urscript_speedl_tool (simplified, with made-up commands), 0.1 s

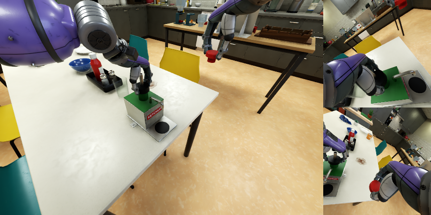R 153 125 374, 0 100 0, -34 0 94, 34, tips 15 22 124, 23 70 125, 7 71 125, -10 43 56. L -71 246 372, -1 100 0, -46 0 -89, 44, tips 15 -17 124, 23 -77 125, 6 -76 125, -10 -42 56. Base. Head 0 43. Camera 401, 0 68 73, 100 0 0

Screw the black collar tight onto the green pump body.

right: speedl(in_tool([0.000, 0.000, 0.000, 0.00, 0.00, 0.00]), a=5)
right: rq_move(205)
right: set_thumb([0.000, 0.000, 0.000])
right: set_index([0.000, 0.000, 0.000])
right: set_middle([0.000, 0.000, 0.000])
right: set_ring([0.000, 0.000, 0.000])
left: speedl(in_tool([0.004, 0.007, 0.002, -0.05, -0.07, 1.64]), a=5)
left: rq_move(177)
left: set_thumb([0.000, 0.000, 0.000])
left: set_index([0.000, 0.000, 0.000])
left: set_middle([0.000, 0.000, 0.000])
left: set_ring([0.000, 0.000, 0.000])
set_base([0.000, 0.000, 0.00])
set_head([0.00, 0.00])
